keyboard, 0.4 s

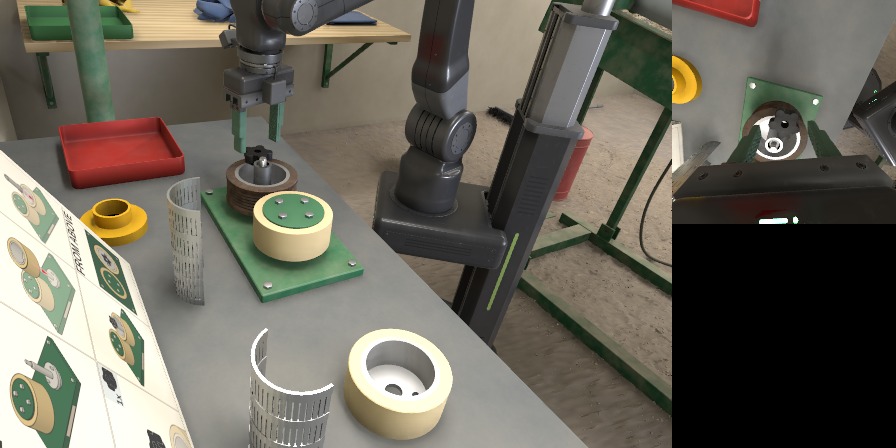R -92 367 783, 0 100 0, 66 0 75, 66. Camera 494, 6 56 83, 99 -11 0

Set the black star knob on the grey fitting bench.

> a1 f23
